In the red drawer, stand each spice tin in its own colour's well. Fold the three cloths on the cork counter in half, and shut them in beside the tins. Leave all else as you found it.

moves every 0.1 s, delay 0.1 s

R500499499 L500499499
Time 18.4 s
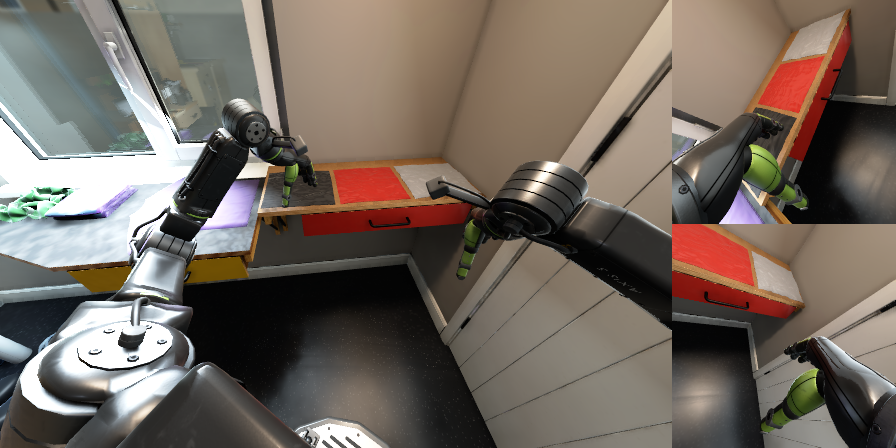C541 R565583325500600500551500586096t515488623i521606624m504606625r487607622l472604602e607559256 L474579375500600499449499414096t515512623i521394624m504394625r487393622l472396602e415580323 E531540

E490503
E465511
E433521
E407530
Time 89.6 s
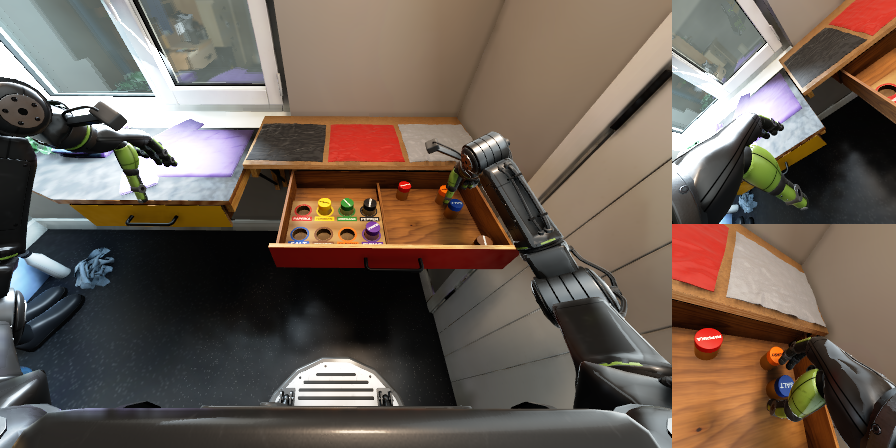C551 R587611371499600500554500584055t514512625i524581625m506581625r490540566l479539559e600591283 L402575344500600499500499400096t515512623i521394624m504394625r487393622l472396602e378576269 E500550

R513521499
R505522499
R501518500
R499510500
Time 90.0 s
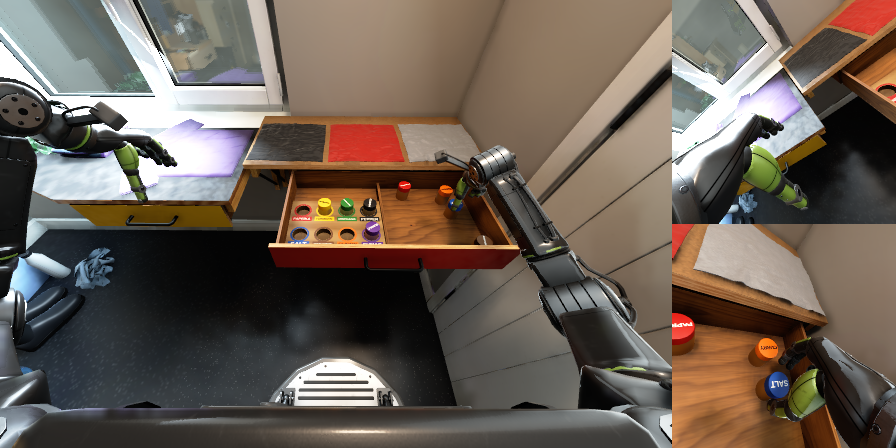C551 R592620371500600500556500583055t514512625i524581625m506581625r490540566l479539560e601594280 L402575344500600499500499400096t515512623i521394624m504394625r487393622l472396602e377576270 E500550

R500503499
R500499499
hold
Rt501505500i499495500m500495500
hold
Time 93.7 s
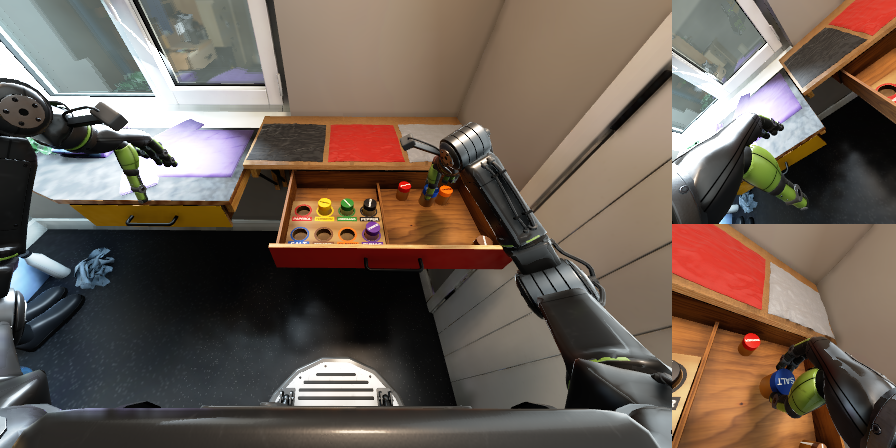C551 R561603365500600500539500592033t515521624i524568625m506570625r490543556l478542551e591592290 L402575344500600499500499400096t515512623i521394624m504394625r487393622l472396602e378577269 E500550

R464499491500493501500
R464498491500493501500
R463499491500493500500
R462499492500493500500
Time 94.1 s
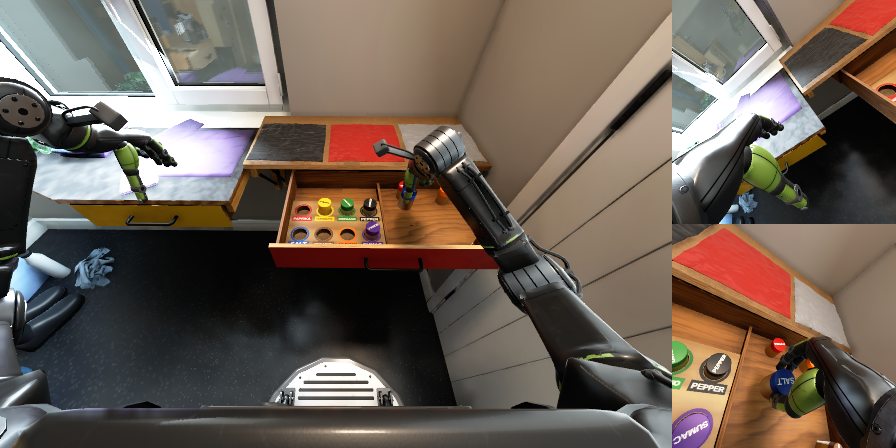C551 R545602362500600501530500595033t515521624i524568625m506570625r490543556l478542551e584593293 L402575344500600499500499400096t515512623i521394624m504394625r487393622l472396602e378576269 E500550

R462499492500493500500
R463498491500494501500
R463498491500494501500
R463499491500493500500
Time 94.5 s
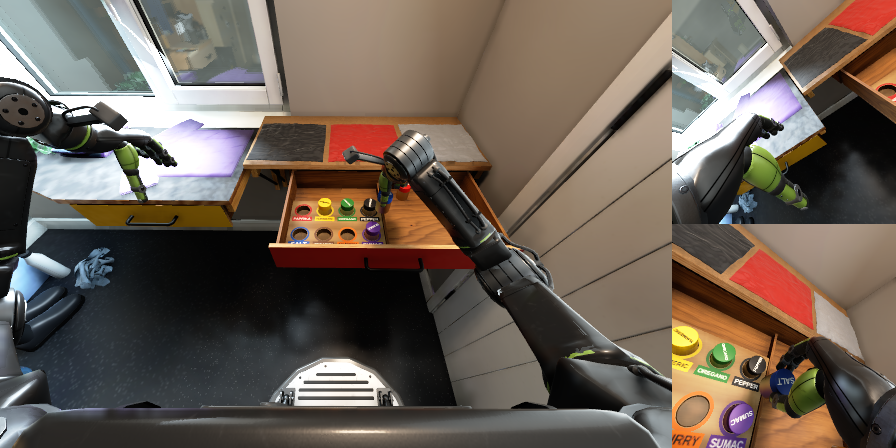C551 R528602358500600500520500598033t515521624i524568625m506570625r490543556l478542551e575594296 L402575344500600499500499400096t515512623i521394624m504394625r487393622l472396602e378576269 E500550

R462499491500493500500
R463499491500493500500e480496508
R464498491500493500500e486489510
R464498491500493500500e490484512
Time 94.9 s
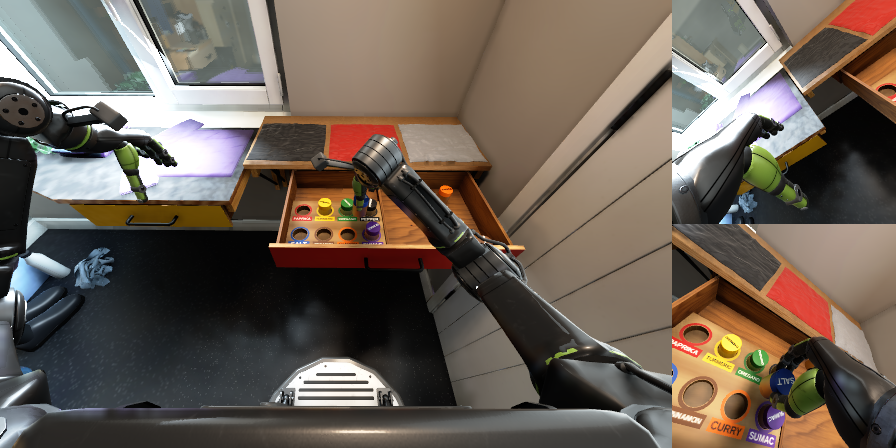C551 R512603355500600500510500600033t515521624i524568625m506570625r490543556l478542551e567592300 L402575344500600499500499400096t515512623i521394624m504394625r487393622l472396602e378576270 E500550

R464498492500493501500e490481513
R465499492500493501500e489479513
R466499492500493501500e489478512
R467499491500493500500e488478511
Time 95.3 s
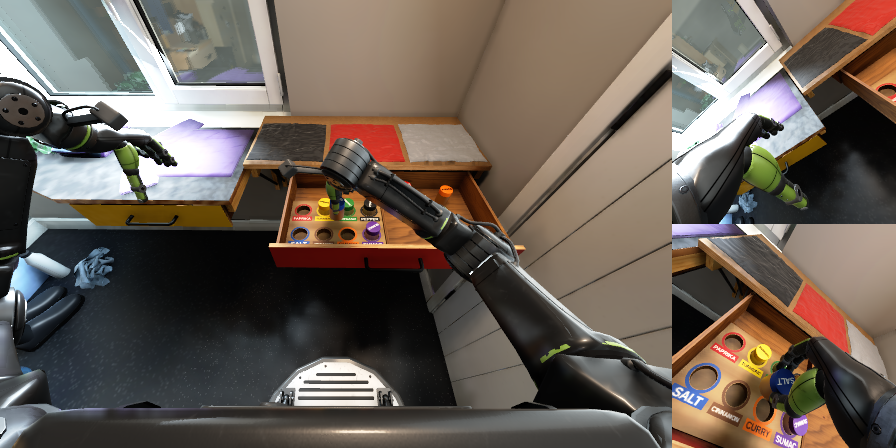C551 R496602352500600500500500600033t515521624i524568625m506570625r490543556l478542551e562584305 L403575344500600499500499400096t515512623i521394624m504394625r487393622l472396602e378576270 E500550

R468498492500493500500m500490496e485481509
R468499492500493501500e481489506
R469503492500495501500
R470508492500496500500
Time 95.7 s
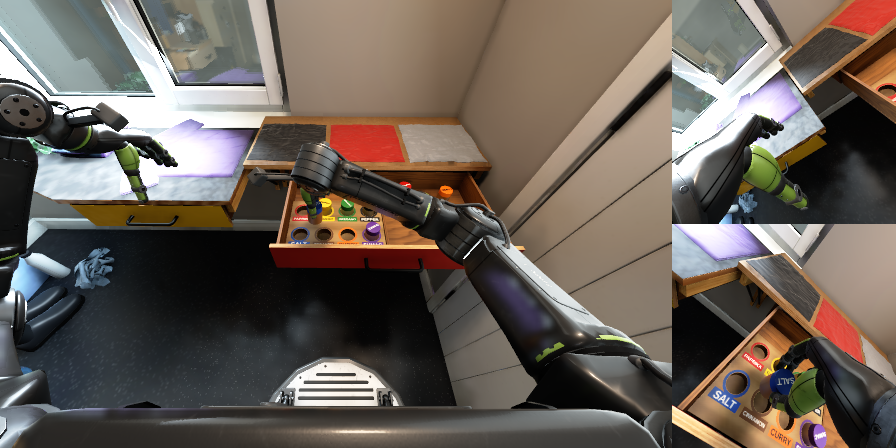C551 R482603349500600500490500599033t515521624i524568625m506570625r490543556l478542551e555578308 L403575344500600499500499400096t515512623i521394624m504394625r487393622l472396602e378576270 E500550

R478515495
R490522497
R497522498
R500517499
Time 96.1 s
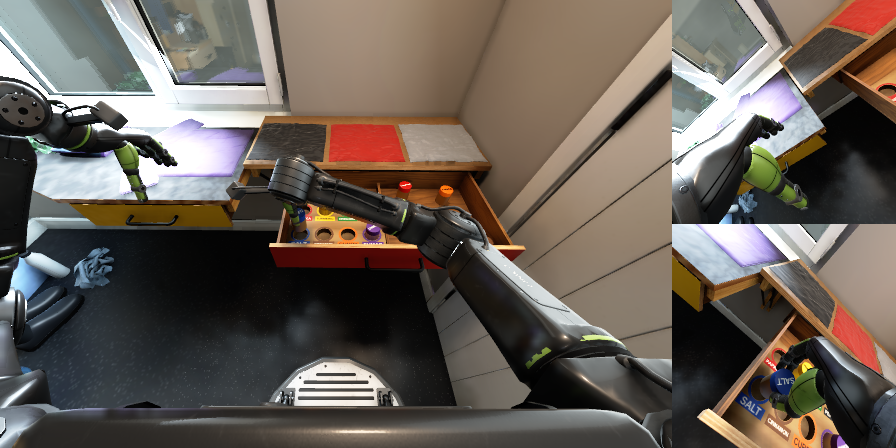C551 R474611347500600500487500599033t515521624i524568625m506570625r490543556l478542551e550582306 L403575344500600499500499400096t515512623i521394624m504394625r487393622l472396602e378576270 E500550

R501509499
hold
hold
hold
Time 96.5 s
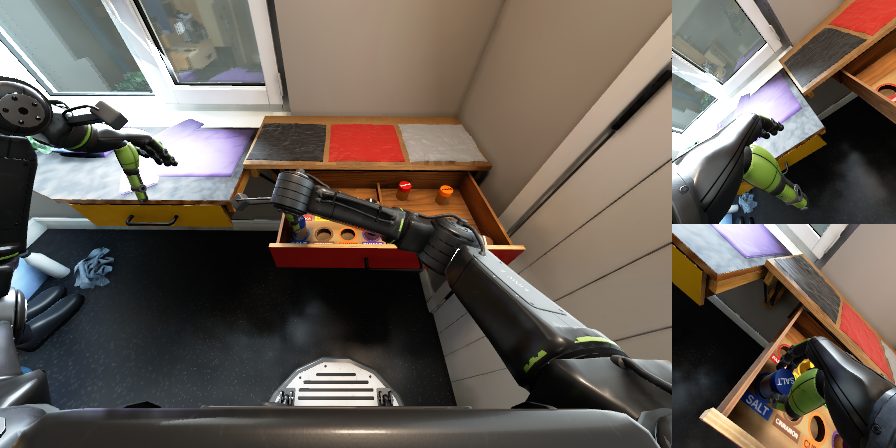C551 R474614347500600500487500599033t515521624i524568625m506570625r490543556l478542551e550584306 L403575344500600499500499400096t515512623i521394624m504394625r487393622l472396602e378576270 E500550

hold
R501499500
R501501501
R501502501
R500503500
R500504499
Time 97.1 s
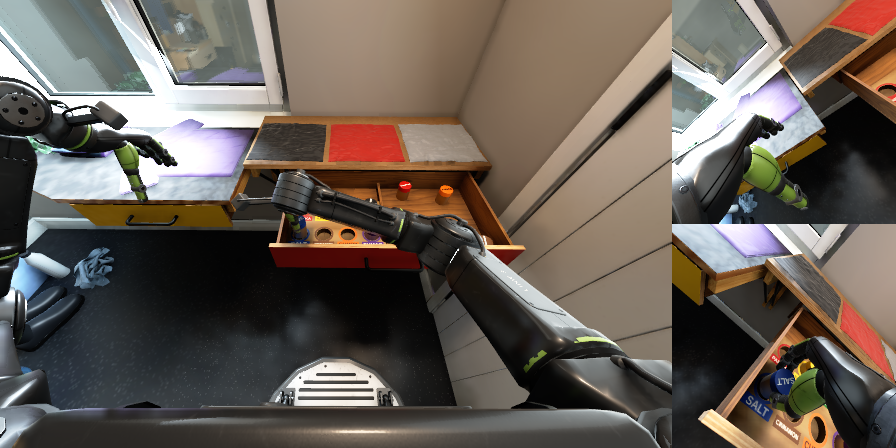C551 R474615348500600500487500599033t515521624i524568625m506570625r490543556l478542551e550584306 L403575344500600499500499400096t515512623i521394624m504394625r487393622l472396602e378576270 E500550

R501506499
R501507499
R501507499
R501507499
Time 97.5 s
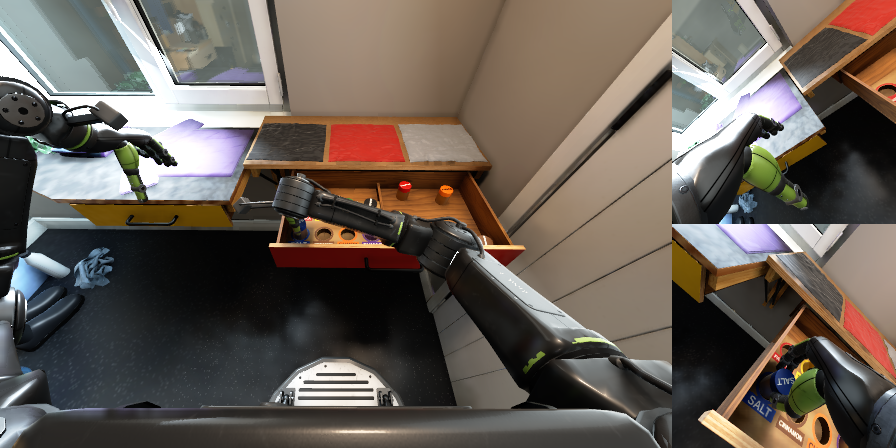C551 R474619348500600500487500599033t515521624i524568625m506570625r490543556l478542551e550586305 L403575344500600499500499400096t515512623i521394624m504394625r487393622l472396602e378576270 E500550

R501506499
hold
hold
hold
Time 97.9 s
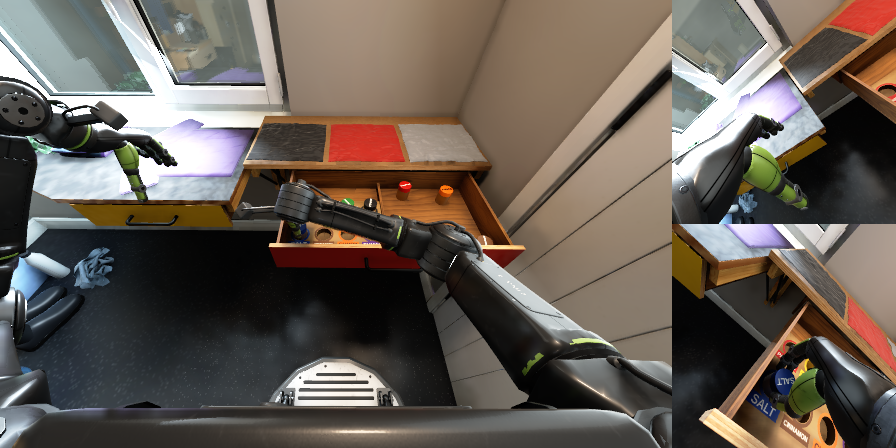C551 R474621348500600500487500599033t515521624i524568625m506570625r490543556l478542551e550587304 L403575344500600499500499400096t515512623i521394624m504394625r487393622l472396602e378576270 E500550

Rt501509498i499496499m500495498
Rt501500500i500499500m500499500
Rt500498500i500502500m500502500
Rt500497500i500505500m500504500
Rt500491500i500513500m500511500r500499502l500499501
Rr501497503l501498505
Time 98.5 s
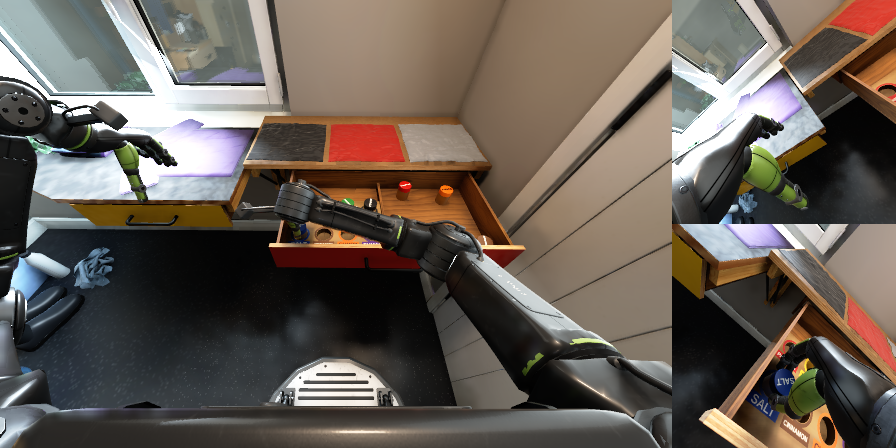C551 R474621348500600500487500599040t515518624i524571625m506573625r490543556l478542551e550587304 L403575344500600499500499400096t515512623i521394624m504394625r487393622l472396602e378576270 E500550

Rt500496500r500498506l500499503
Rr500499504l501498503
Rl501498503
Rr500500502
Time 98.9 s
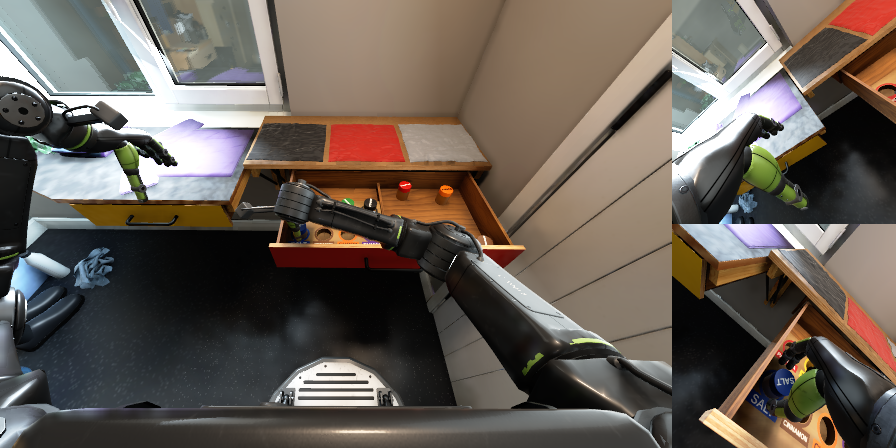C551 R474621348500600500487500599055t515512624i524581625m506581625r490540562l478539555e550587304 L403575344500600499500499400096t515512623i521394624m504394625r487393622l472396602e378576270 E500550

Rr500500502
Rr500500502l500500502
Rr500500502
Rr500500502
Rr500500502l500501501
R501495500
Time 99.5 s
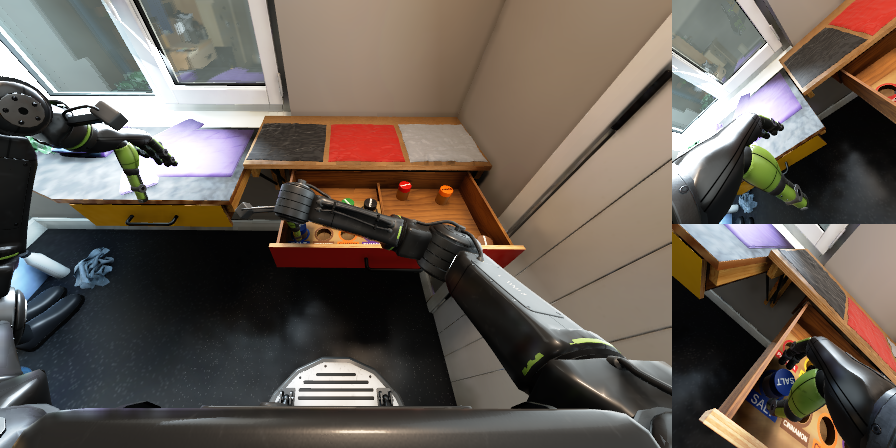C551 R474621348500600500487500599055t515512624i524581625m506582625r490540565l478538559e550587304 L403575344500600499500499400096t515512623i521394624m504394625r487393622l472396602e378576270 E500550

R501487500e499492504
R503479500e501488505
R509474502e505487506
R518477505501502500500
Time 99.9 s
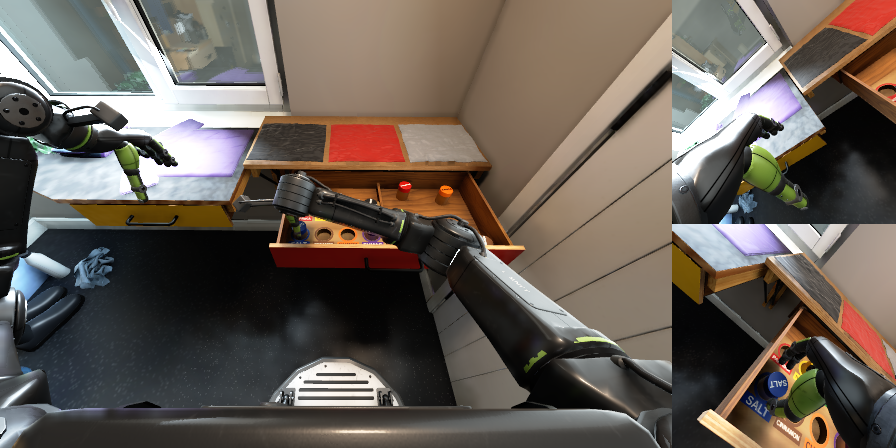C551 R475614348500600500487500599055t515512624i524581625m506582625r490540566l478539560e552583306 L403575344500600499500499400096t515512623i521394624m504394625r487393622l472396602e378577270 E500550

R527486508500506500500
R533494510500510500500
R536497510500512500500
R537499509500513500500
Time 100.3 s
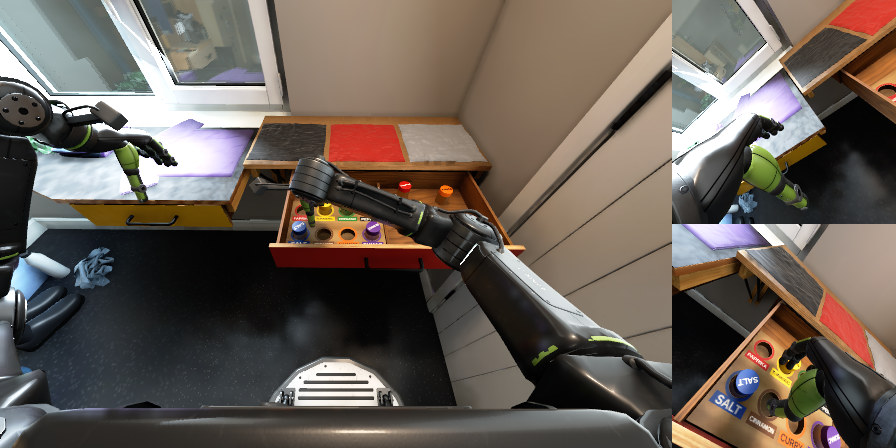C551 R488610352500600501500499600055t515512624i524581625m506582625r490540566l478539560e559582306 L403575344500600499500499400096t515512623i521394624m504394625r487393622l472396602e378576270 E500550

R538500508500514500500
R539499508500514500500e521499497
R541499509500514500500e522498497
R542499509500514500500e522499496
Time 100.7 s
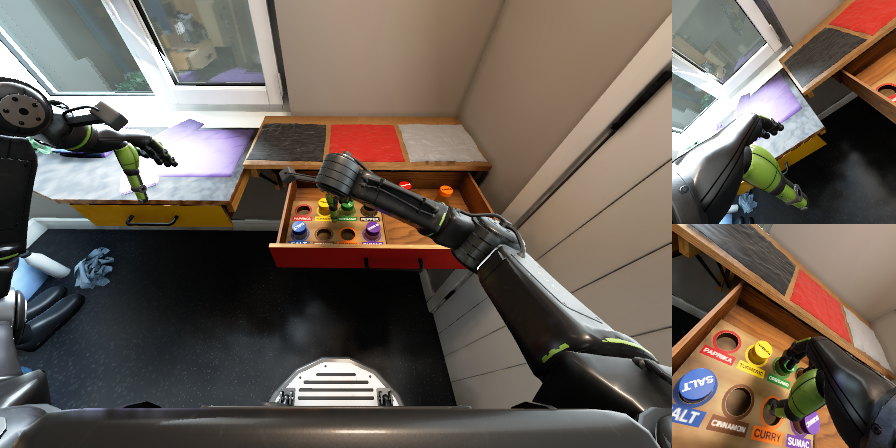C551 R505610356500600501521499598055t515512624i524581625m506582625r490540566l478539560e569582305 L403575344500600499500499400096t515512623i521394624m504394625r487393622l472396602e378577270 E500550

R543500509500514500500
R543499508500513500500
R543499508500513500500
R545499509500514500500
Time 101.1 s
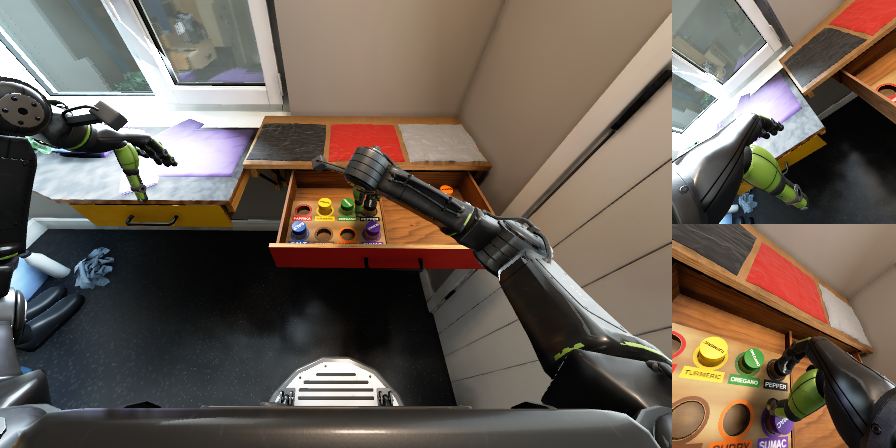C551 R523610360499600501540500592055t515512624i524581625m506582625r490540566l478539560e578583302 L402575344500600499500499400096t515512623i521394624m504394625r487393622l472396602e378576270 E500550

R545499509500514500500
R544499509500514500500e519495494
R544499510500514500500
R542499510500514499500
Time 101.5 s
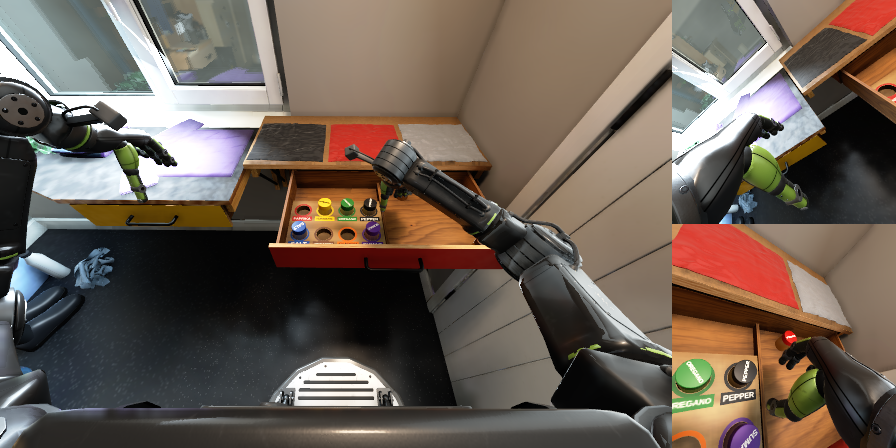C551 R542610364499600501559500581055t515512624i524581625m506582625r490540566l478539560e587582299 L402575344500600499500499400096t515512623i521394624m504394625r487393622l472396602e378576269 E500550

R541500510500514499500
R541499510500514500500
R541499511500513500500
R539499512500513500500
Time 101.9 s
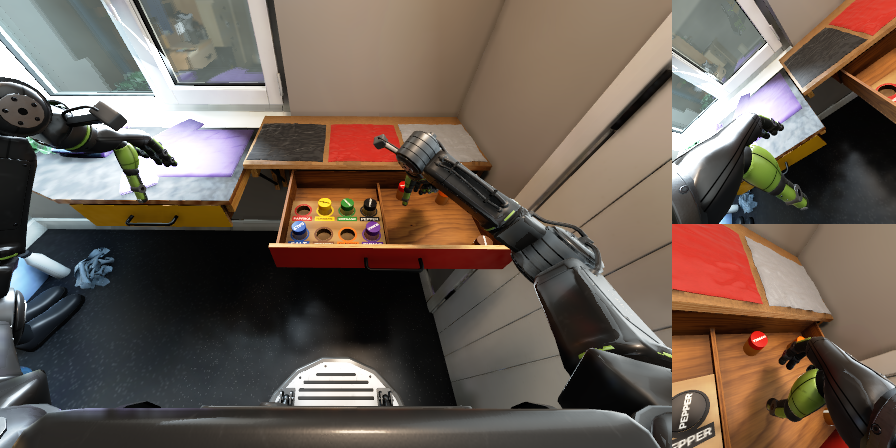C551 R559610369500600500574500567055t515512624i524581625m506582625r490540566l478539560e591581297 L402575344500600499500499400096t515512623i521394624m504394625r487393622l472396602e378576269 E500550

R537499512500514500500e505492500
R535499512500514500500
R533499513500514500500
R531499515501514500500
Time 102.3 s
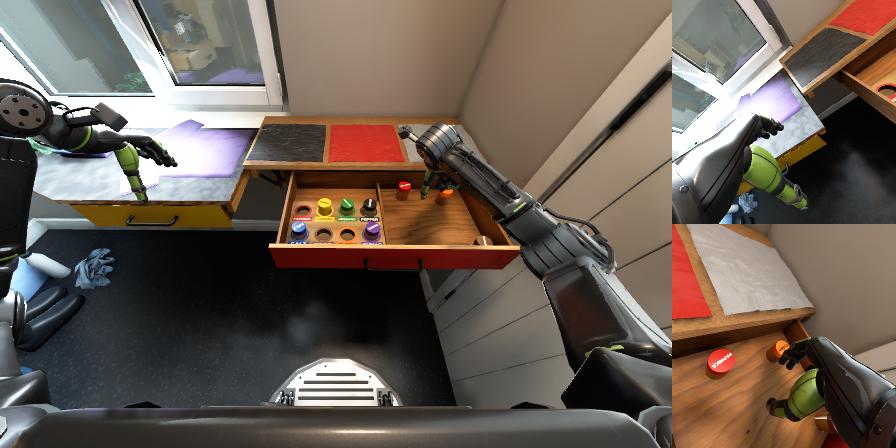C551 R575610374499600500586501550055t515512624i524581625m506582625r490540566l478539560e592578297 L402575344500600499500499400096t515512623i521394624m504394625r487393622l472396602e377577269 E500550

R528499516501513500500
R526502517500512499500
R524505520500509499500
R519511520500505500500
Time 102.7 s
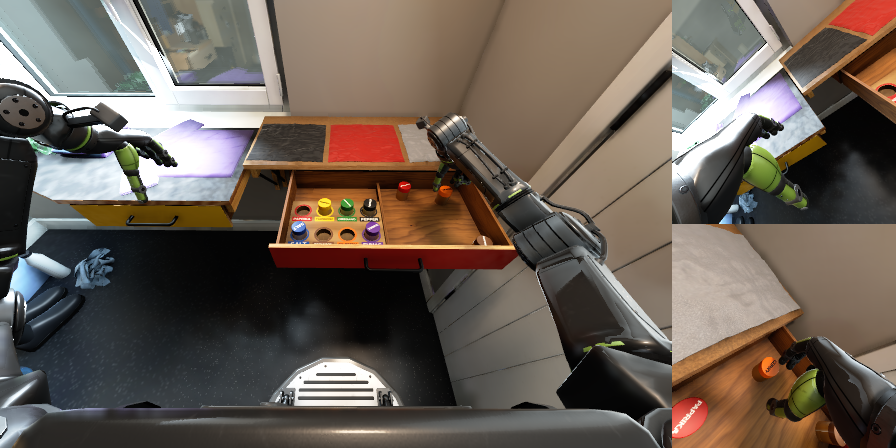C551 R586611382500600500594500534055t515512624i524581625m506582625r490540566l478539560e587574301 L402575344500600499500499400096t515512623i521394624m504394625r487393622l472396602e377577269 E500550

R512519516
R505523510
R501522504
R500515501
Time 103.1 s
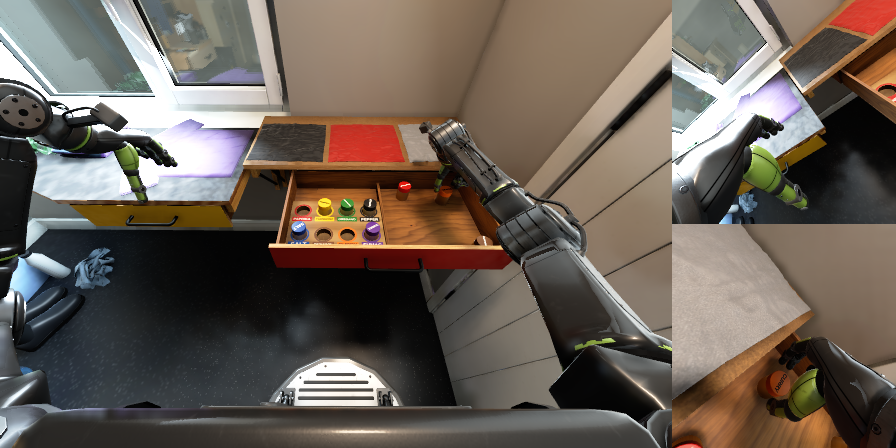C551 R589620387499600500594501533055t515512624i524581625m506582625r490540566l478539560e582575303 L402575344500600499500499400096t515512623i521394624m504394625r487393622l472396602e377577269 E500550

R501507499
R500501499
hold
hold
Rt500505500i500495500m500495500
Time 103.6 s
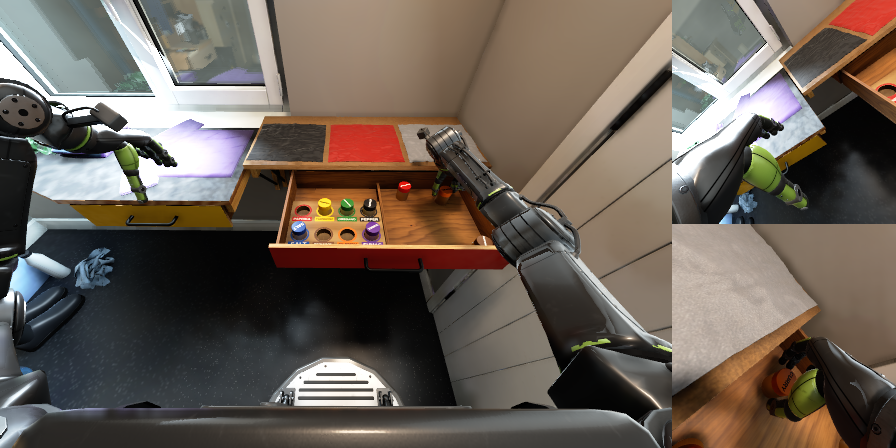C551 R589622387500600500594500533055t515512624i524581625m506582625r490540566l478539560e582576303 L402575344500600499500499400096t515512623i521394624m504394625r487393622l472396602e378577269 E500550

hold
Rt500505500i500495500m500495500
Rt500504500i500495500m500495500
Rt500504500i500495500m500495500
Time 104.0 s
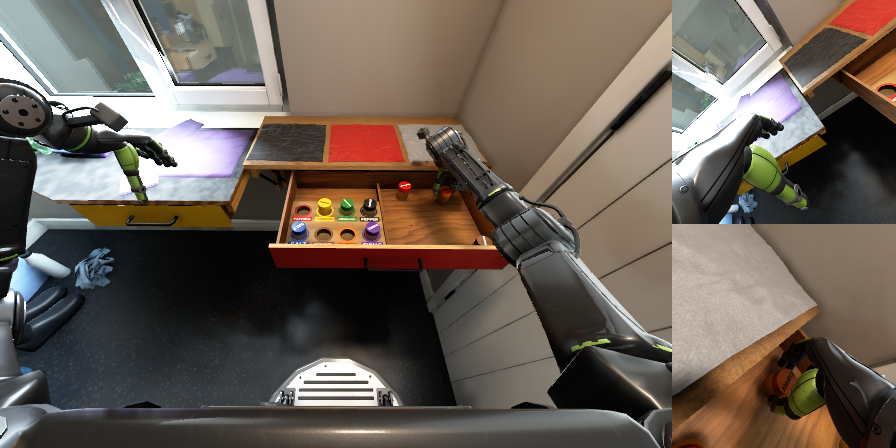C551 R589622387500600500594500533043t515518624i524575625m506575625r490540566l478539560e582576303 L402575344500600499500499400096t515512623i521394624m504394625r487393622l472396602e377577269 E500550

Rt500504500i500496500m500495500
Rt500504500i500496500m500495500
Rt500501500i500496500m501500500
Rt499500500i500496500m500501500
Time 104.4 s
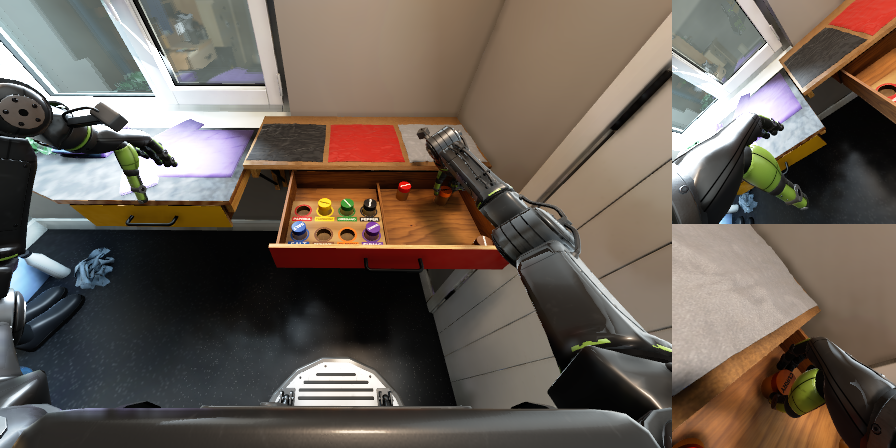C551 R589622387500600500594500533036t515520625i524569625m506572625r490540566l478539560e582576303 L402575344500600499500499400096t515512623i521394624m504394625r487393622l472396602e378577269 E500550

Ri500496501
Ri500496500
Ri500494500
Rt501505499i499498499m500498499
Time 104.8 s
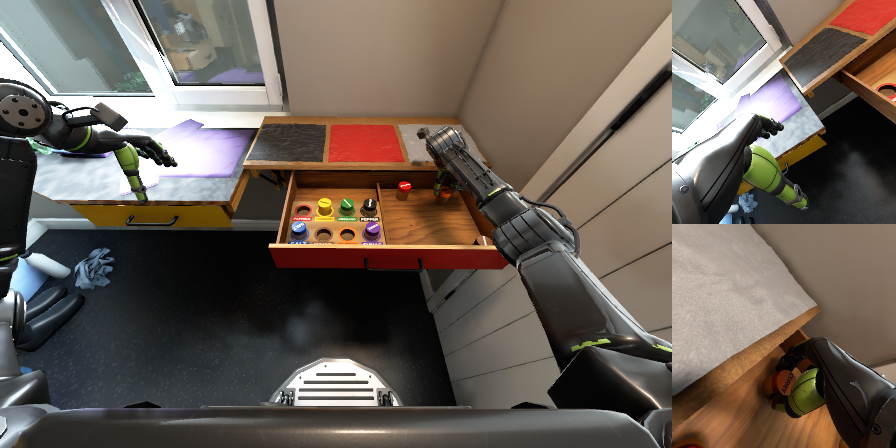C551 R589622387500600500594500533035t515519625i524565626m506573625r490540566l478539560e582576303 L402575344500600499500499400096t515512623i521394624m504394625r487393622l472396602e378577269 E500550

Rt501511498i499497499m500496499r500500498l501500498
Rr500500497
Ri500496499m500496499r500500497l501500497
Rt501510499i499495499m500495499r500500497
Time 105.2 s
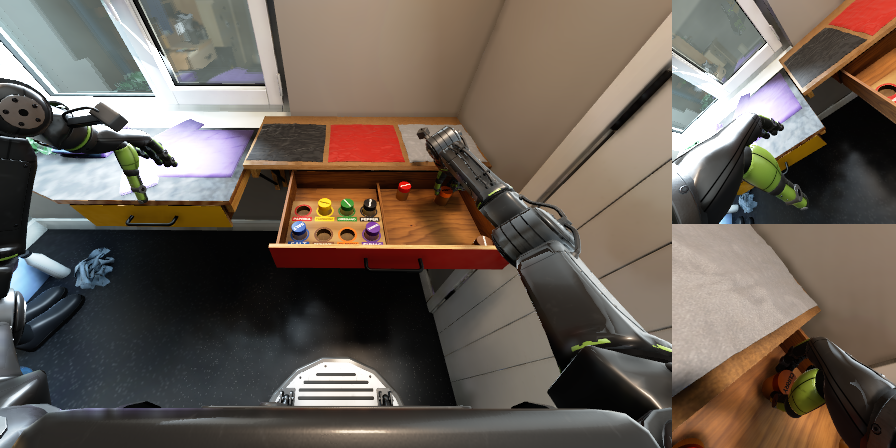C551 R589622387500600500594500533031t515522624i524565625m506572625r490540563l479539557e582576303 L402575344500600499500499400096t515512623i521394624m504394625r487393622l472396602e378577269 E500550

Rt501512498i499494499m500494499r500500497l501500498
Ri499494498r500500497l501500498
Rt500513497i499493498m500493498r500500497l500500498
Rl500500498
R501495498r500501497l500500498
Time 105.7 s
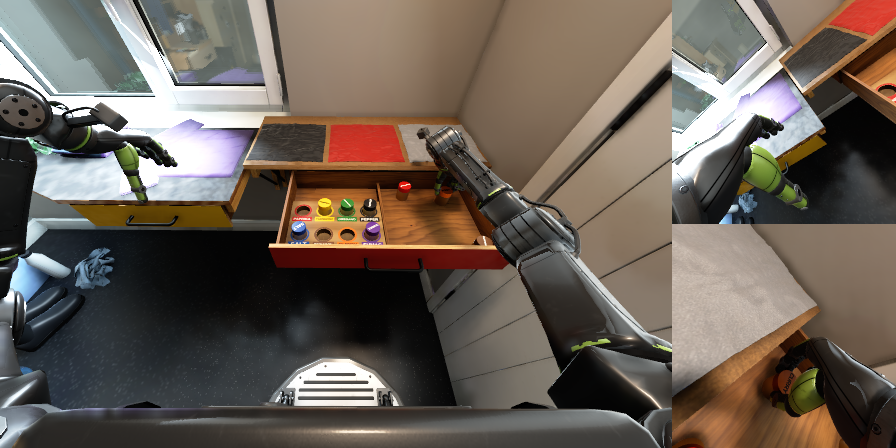C551 R589622387500600500594500533030t515523624i524564625m506571625r490540560l479539554e582576303 L402575344500600499500499400096t515512623i521394624m504394625r487393622l472396602e378577269 E500550

R501489497
R501481496
R501473495r500501499l500501499
R497468492e509489500
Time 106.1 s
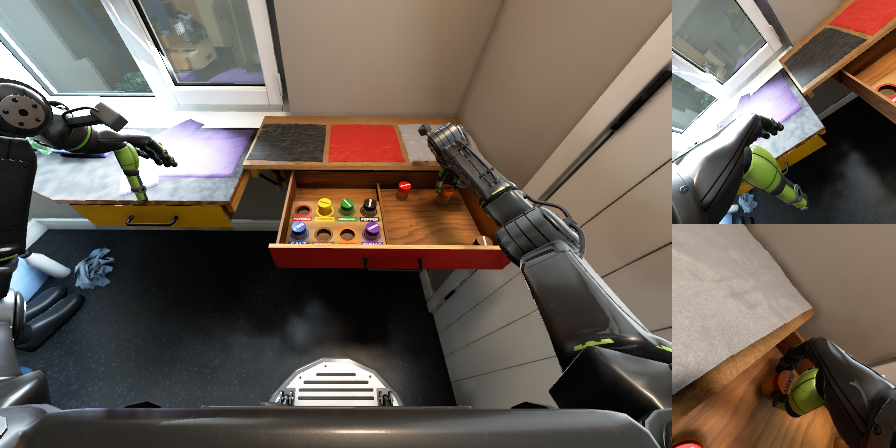C551 R589617386500600500594500533030t515523624i524564625m506571625r490541557l479539552e584574303 L402575344500600499500499400096t515512623i521394624m504394625r487393622l472396602e377577269 E500550

R490467490t501514497r499501499l500501499e508488500
R483472489500499500500t501515496i499493498m500492497r499501499l500501499
R476480487500497500500t502517496i499492498m500491497
R473488486500493500500t502518496i499491498r500502499l500501499
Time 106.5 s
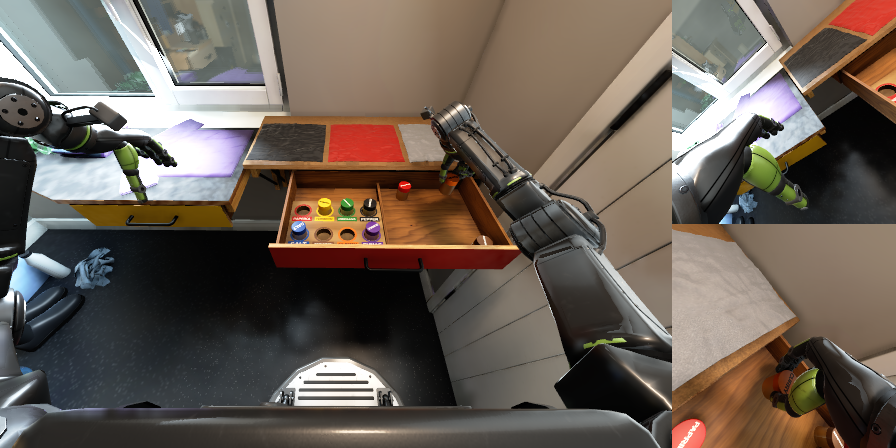C551 R584604383500600501594500534030t515523624i524564625m507571625r490542556l478541551e587571303 L402575344500600499500499400096t515512623i521394624m504394625r487393622l472396602e377576269 E500550

R473495485500489500500m499491497
R472499485500486500500
R471500485500485500500
R469500484499484500500
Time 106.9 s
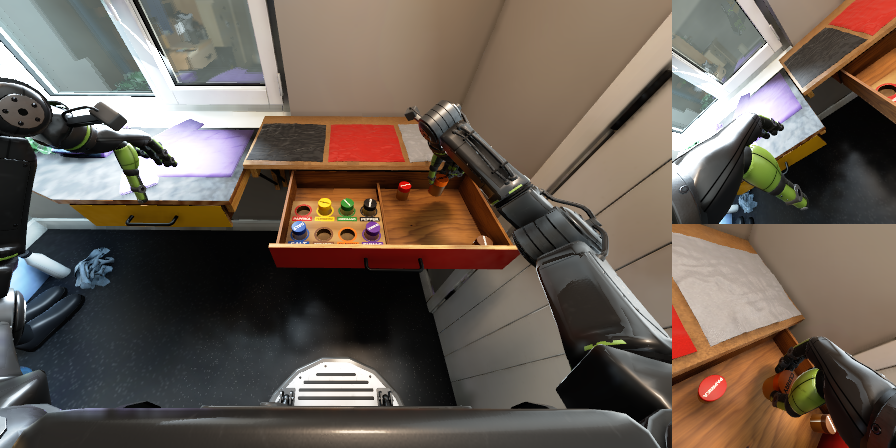C551 R571602377500600501587499550029t515523624i524563625m506571625r490543556l478542550e589575300 L402575344500600499500499400096t515512623i521394624m504394625r487393622l472396602e377577269 E500550

R469499483499484500500
R468499483500485501500e502503498
R467499483500485501500
R466498483500485500500
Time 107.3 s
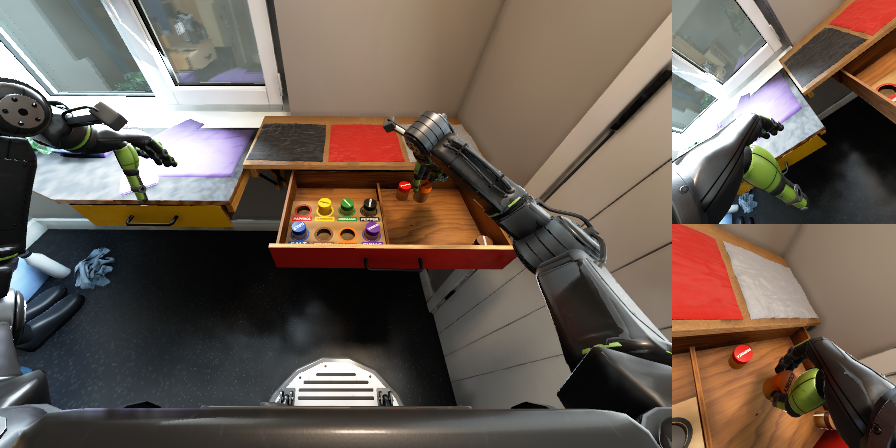C551 R557603370500600501573500569029t515523624i524563625m506571625r490543556l478542550e590577299 L402575344500600499500499400096t515512623i521394624m504394625r487393622l472396602e378576269 E500550

R466499483500485500500
R466499483500484501500
R466499482500484501500
R466499482500485500500
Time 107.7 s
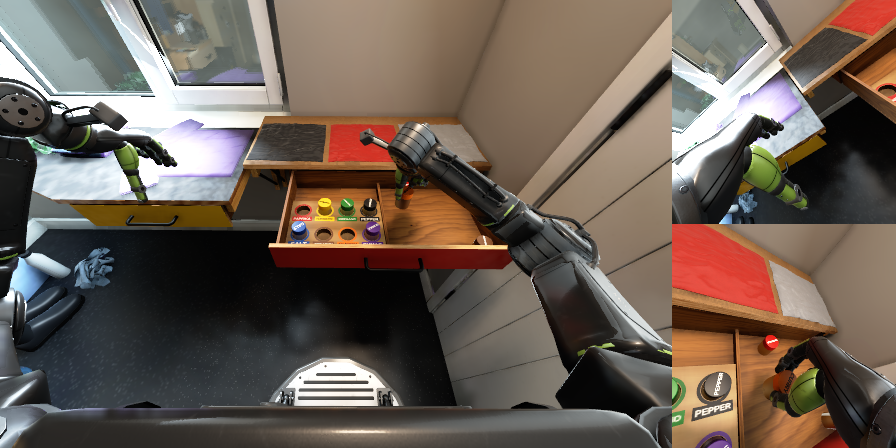C551 R542603363500600501555499584029t515523624i524563625m506571625r490543556l478542550e587579299 L402575344500600499500499400096t515512623i521394624m504394625r487393622l472396602e378576269 E500550

R467499483500485500500
R467498483500484500500e492500504
R468498484500485500500
R469498484500485500500
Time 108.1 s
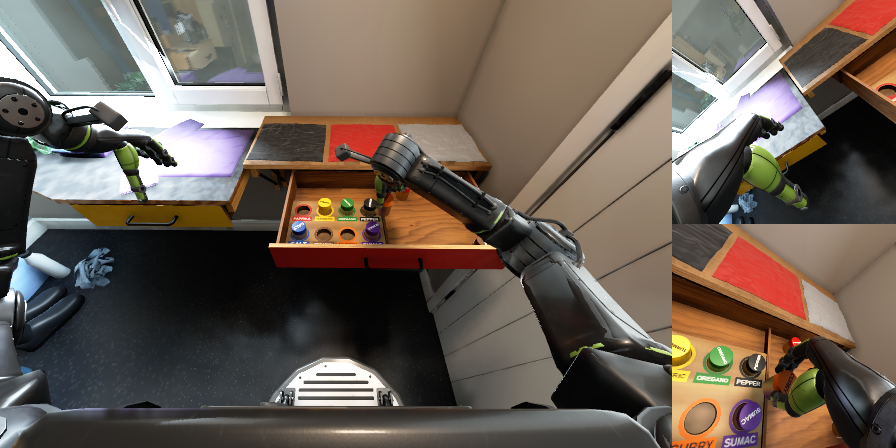C551 R527602356500600501534499594029t515523624i524563625m506571625r490543556l478542550e584580301 L402575344500600499500499400096t515512623i521394624m504394625r487393622l472396602e378576269 E500550

R470499484500484501500
R471501484500486501500
R472505484500491500500
R476512486500494500500
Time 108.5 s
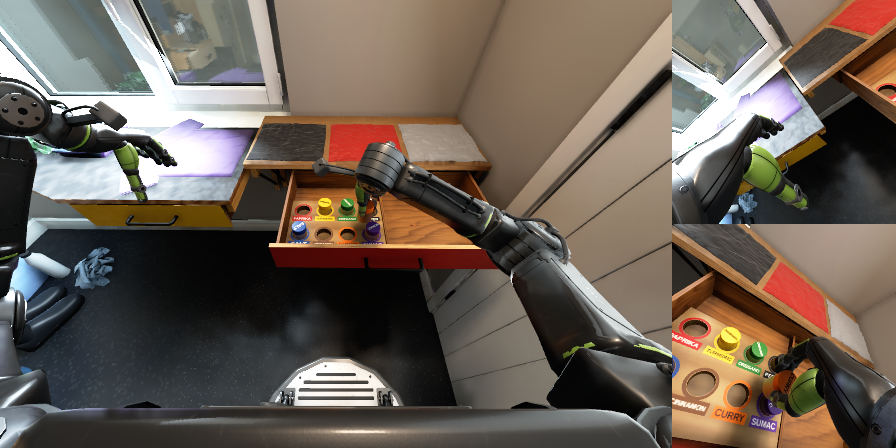C551 R514603349500600501513499599029t515523624i524563625m506571625r490543556l478542550e578582302 L402575344500600499500499400096t515512623i521394624m504394625r487393622l472396602e378576270 E500550

R485519491
R493522495t500517496i499493498
R498520498e500507496
R501513499
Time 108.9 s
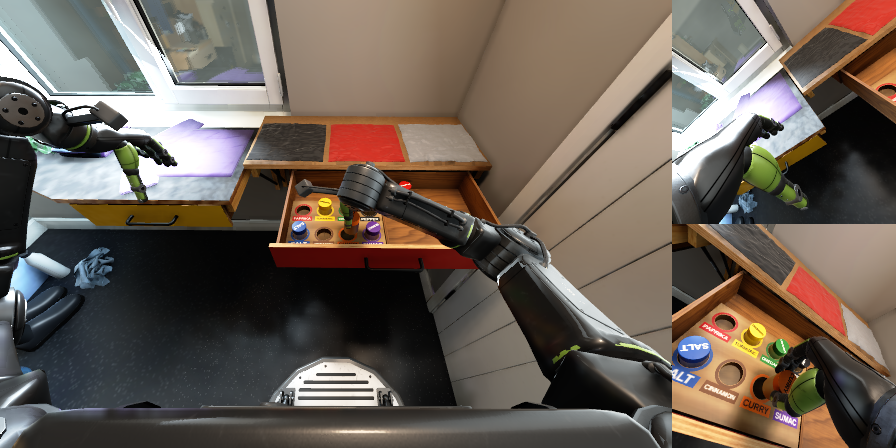C551 R508612346500600501510499600029t515523624i524563625m506571625r490543556l478542550e576586301 L402575344500600499500499400096t515512623i521394624m504394625r487393622l472396602e378576270 E500550

R502505500t501515497i498495498
Rt501512498i499496499m501492498
hold
hold
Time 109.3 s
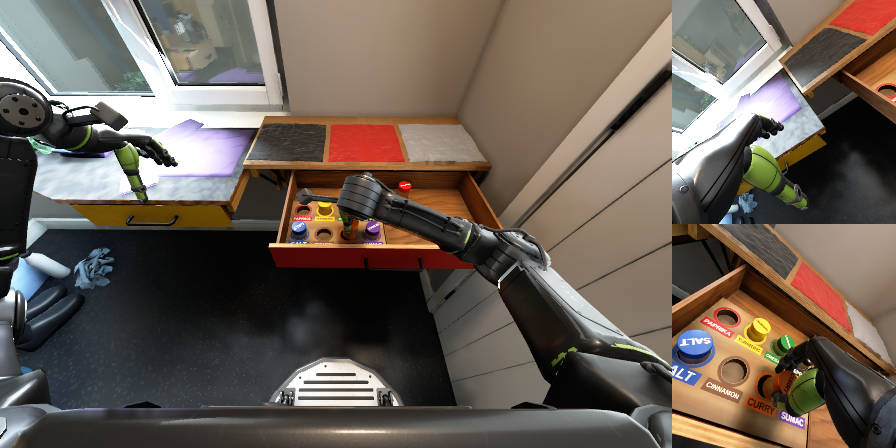C551 R508614346500600501510499600029t514523625i524563625m506571625r490543556l478542550e577587300 L402575344500600499500499400096t515512623i521394624m504394625r487393622l472396602e378577270 E500550

R499499500
R497499501
R497500501
R498500501
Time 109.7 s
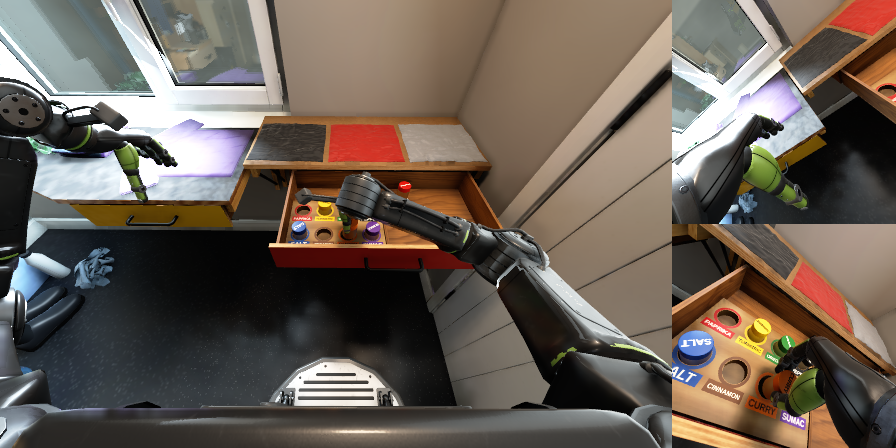C551 R507615347500600501510499600029t514523625i524563626m507571625r490543556l478542550e576587301 L402575344500600499500499400096t515512623i521394624m504394625r487393622l472396602e378577270 E500550

R499500500
hold
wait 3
R502500499
R502501499t502512497
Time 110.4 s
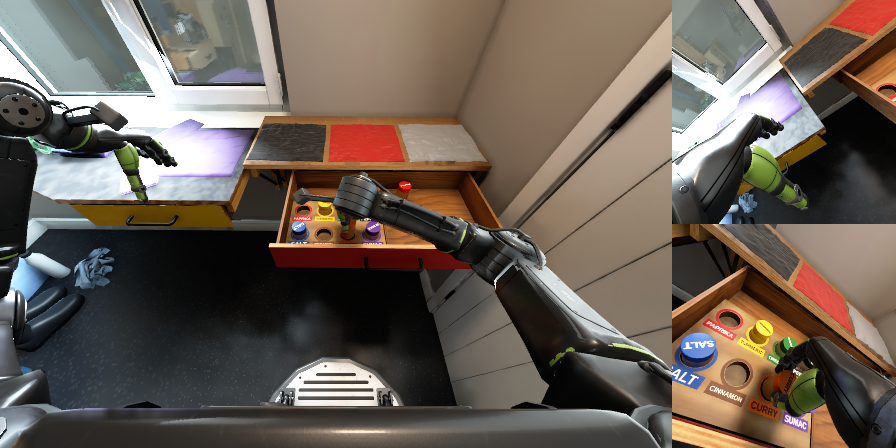C551 R506615347500600501510499600029t514523625i524563626m507571625r490543556l478542550e575587301 L402575344500600499500499400096t515512623i521394624m504394625r487393622l472396602e378576270 E500550

R501503500
R501504500
R500505499
R501506499
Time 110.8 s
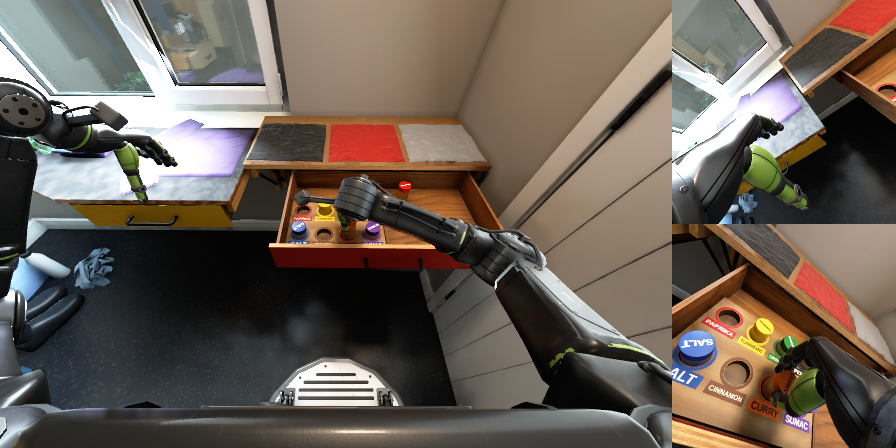C551 R507617347500600501510499600029t515523624i524563626m507571625r490543556l478542550e576588300 L402575344500600499500499400096t515512623i521394624m504394625r487393622l472396602e378577270 E500550

R501507499
R501507499
R500506499
R500503499
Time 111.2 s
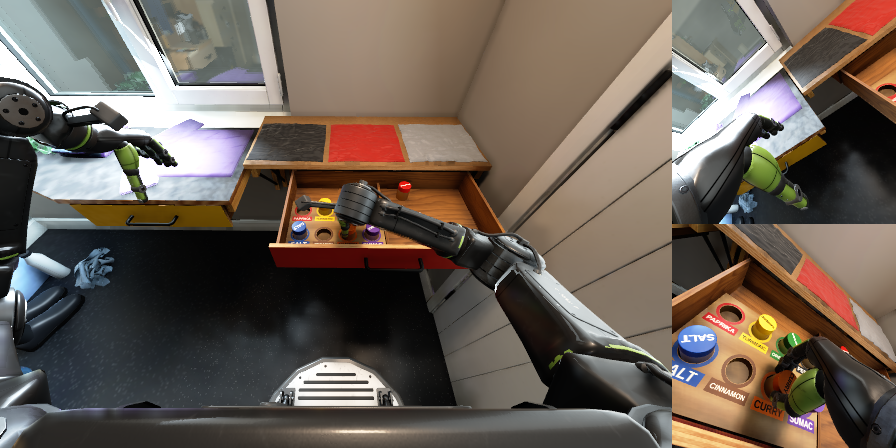C551 R507620347500600501510499599029t515523624i524563626m507571625r490543556l478542550e576590299 L402575344500600499500499400096t515512623i521394624m504394625r487393622l472396602e378576270 E500550

hold
hold
R501499499t501506499i499498499m500496499
Rt499500500i500499500m500499500
